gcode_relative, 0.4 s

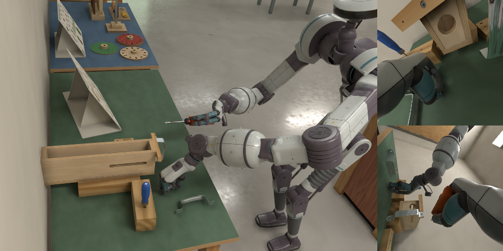R 726 31 999, 98 15 -14, -6 85 52, 36, tips 27 30 154, 31 87 155, 6 85 154. L 861 243 799, 0 0 -100, -94 -33 0, 0, tips 24 -48 134, 28 -66 135, 9 -55 81. Base. Camera 1146 1197 1888, -26 -76 -60, -97 23 13

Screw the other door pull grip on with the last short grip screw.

T1 G91 G1 X0.0 Y0.0 Z0.0 A0.0 B0.0 C0.0 S20.3
T2 G91 G1 X0.0 Y0.3 Z6.7
T2 M100 (middle) 0.0 -1.0 -0.9
